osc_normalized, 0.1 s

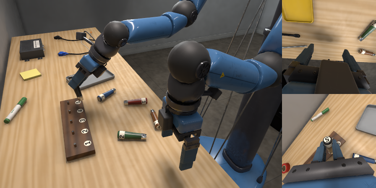R 738 -14 118, 63 -19 -75, -51 -83 -22, 24. L 525 331 103, 0 0 -100, 0 -100 0, 94. Camera 709 634 490, -25 -79 -56, -96 30 1

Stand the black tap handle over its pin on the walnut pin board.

[0.046, -0.026, -0.004, -0.104, -0.086, 0.096, 1.00, 0.000, 0.000, 0.000, 0.000, 0.000, 0.000, -1.00]
